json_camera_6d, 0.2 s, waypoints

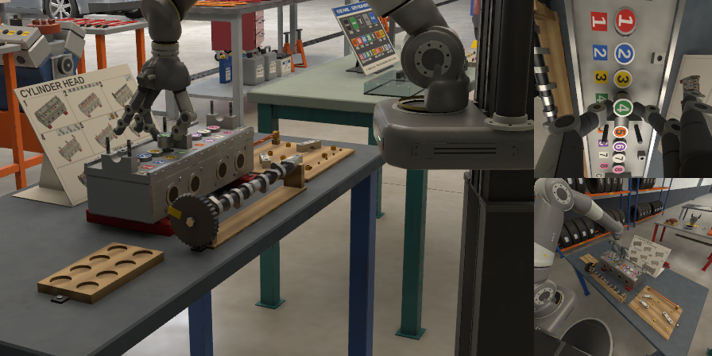R -227 -100 1872, -4 95 31, -89 -17 43, 27, tips 0 -26 175, 30 106 172, 0 24 177, -30 94 176. Base. Camera 614, -1 -96 -29
{"arm": {"position": [-0.227, -0.100, 1.872], "rotation": [-0.461, 0.260, -0.848, -0.887, -0.173, 0.429], "gripper": 0.027, "thumb": [0.000, -0.026, 0.175], "index": [0.030, 0.106, 0.172], "middle": [0.000, 0.024, 0.177], "ring": [-0.030, 0.094, 0.176]}, "base": [0.000, 0.000, 0.000]}

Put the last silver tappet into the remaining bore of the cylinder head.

{"arm": {"position": [-0.226, -0.089, 1.876], "rotation": [-0.452, 0.261, -0.853, -0.891, -0.167, 0.422], "gripper": 0.012, "thumb": [0.000, 0.009, 0.158], "index": [0.030, 0.108, 0.170], "middle": [0.000, -0.026, 0.147], "ring": [-0.030, 0.094, 0.176]}, "base": [0.000, 0.000, 0.000]}
